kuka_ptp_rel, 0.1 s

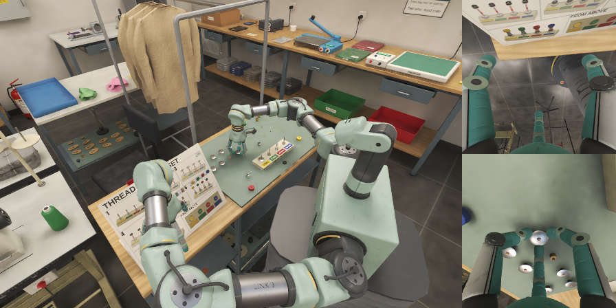R joints 92 58 -95 88 -122 105 80, 520 -402 827, 0 0 -100, -10 99 0, 27, tips 0 -21 146, 19 11 146, -18 10 146. L joints 114 37 -96 90 -113 122 -79, 516 213 1006, 0 0 -100, 0 -100 0, 142, tips 0 82 147, 71 -41 147, -71 -41 147. Torso joints 248. Base. Camera 181 517 1664, 29 -70 -66, -93 -36 -3

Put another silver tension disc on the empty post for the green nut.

R: PTP_REL {A1 0.64, A2 0.05, A3 -0.05, A4 0.28, A5 -0.03, A6 0.70, A7 -0.12}
R: GRIP(11.7)
